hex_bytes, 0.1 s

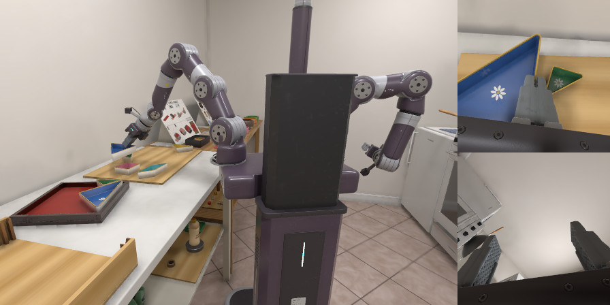R 661 294 1048, 37 9 93, -82 -44 37, 94. L -469 268 1083, -69 70 18, 33 8 94, 3. Base. Camera 382, 0 27 96, 100 0 0

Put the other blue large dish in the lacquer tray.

8008008008008008000007D56C87FE8A07E8764FFF800800800
